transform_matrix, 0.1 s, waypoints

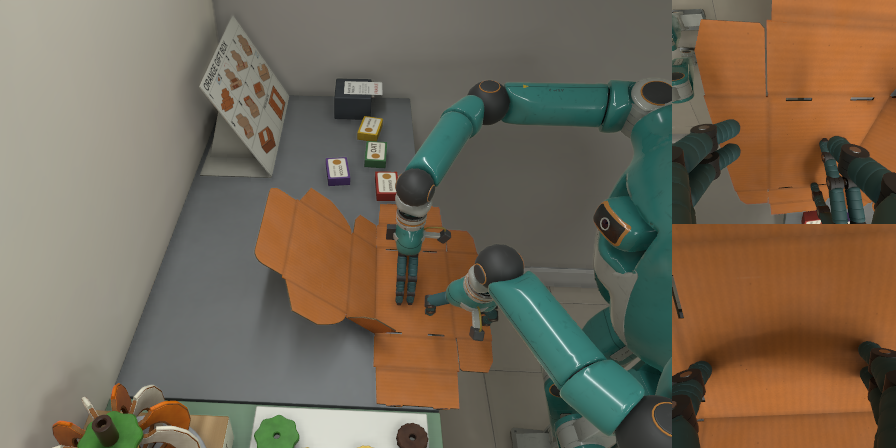R 532 -35 18, 1 0 -100, 2 100 0, 126, tips 0 -72 146, 12 71 148, -12 74 147. L 447 120 75, 11 -36 -92, 99 -1 13, 75, tips 0 46 146, 12 -45 147, -12 -46 147. Base. Camera 639 808 920, 4 -74 -67, -100 -5 0
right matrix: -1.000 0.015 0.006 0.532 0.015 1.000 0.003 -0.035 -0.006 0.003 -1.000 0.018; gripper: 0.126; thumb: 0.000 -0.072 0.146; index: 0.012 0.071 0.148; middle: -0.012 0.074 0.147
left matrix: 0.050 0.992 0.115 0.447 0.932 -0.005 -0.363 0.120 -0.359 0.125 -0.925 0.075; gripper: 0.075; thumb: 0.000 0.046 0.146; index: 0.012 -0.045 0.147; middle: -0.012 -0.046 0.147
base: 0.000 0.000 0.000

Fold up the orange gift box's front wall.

right matrix: -1.000 0.012 0.007 0.531 0.012 1.000 0.010 -0.035 -0.007 0.010 -1.000 0.009; gripper: 0.114; thumb: 0.000 -0.059 0.150; index: 0.012 0.059 0.151
left matrix: 0.069 0.978 0.199 0.420 0.964 -0.014 -0.266 0.110 -0.257 0.210 -0.943 0.066; gripper: 0.074
base: 0.001 0.000 -0.001
